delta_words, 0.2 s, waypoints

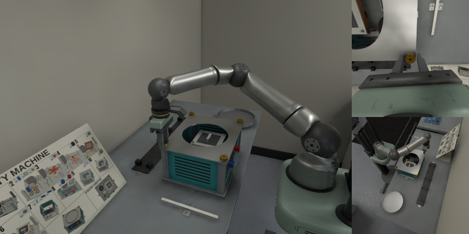R -70 479 743, 0 100 0, -35 0 -94, 34. Base. Camera 671, -2 44 90, 100 5 0

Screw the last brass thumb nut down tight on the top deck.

R left 1 cw 37 close 34 B500501500
